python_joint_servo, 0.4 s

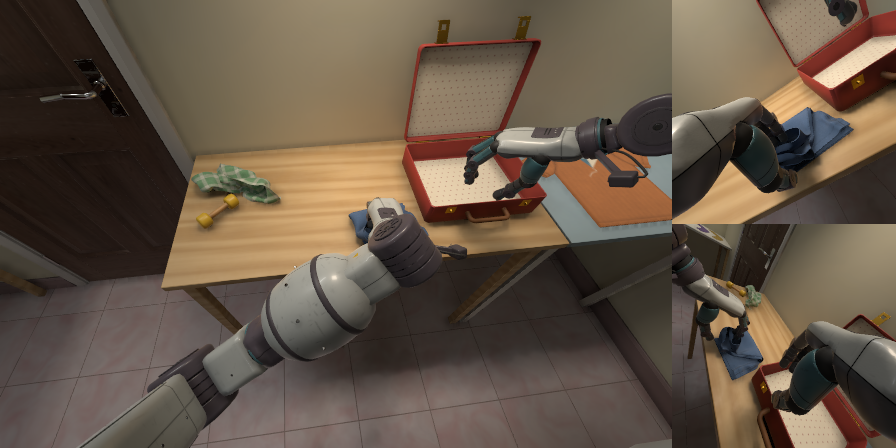R joints 21 78 3 120 95 -48 -22, 592 -373 171, 11 13 -99, 69 70 17, 44, tips 21 26 153, 30 90 155, 6 91 154. L joints 52 7 -60 120 -16 -102 55, 559 -152 50, 17 -1 -98, -98 0 -17, 54, tips 21 -20 153, 30 -95 155, 6 -95 154. Torso joints 435. Base. Head -6 54. Camera 210 -8 599, 58 -6 -81, -10 -99 0
right.servo_j([0.369, 1.369, 0.044, 2.098, 1.651, -0.837, -0.387])
right.gripper.move(0.044)
right.move_thumb(0.021, 0.026, 0.153)
right.move_index(0.030, 0.090, 0.155)
right.move_middle(0.006, 0.091, 0.154)
left.servo_j([0.907, 0.116, -1.048, 2.102, -0.288, -1.789, 0.968])
left.gripper.move(0.054)
left.move_thumb(0.021, -0.020, 0.153)
left.move_index(0.030, -0.095, 0.155)
left.move_middle(0.006, -0.095, 0.154)
torso.move(0.435)
base.move(0.000, 0.000, 0.000)
head.move(-0.104, 0.942)

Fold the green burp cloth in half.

right.servo_j([0.370, 1.369, 0.043, 2.098, 1.651, -0.837, -0.387])
right.gripper.move(0.045)
right.move_thumb(0.021, 0.025, 0.153)
right.move_index(0.030, 0.090, 0.154)
left.servo_j([0.909, 0.116, -1.066, 2.146, -0.327, -1.819, 0.960])
left.move_thumb(0.022, -0.020, 0.153)
left.move_middle(0.005, -0.096, 0.154)
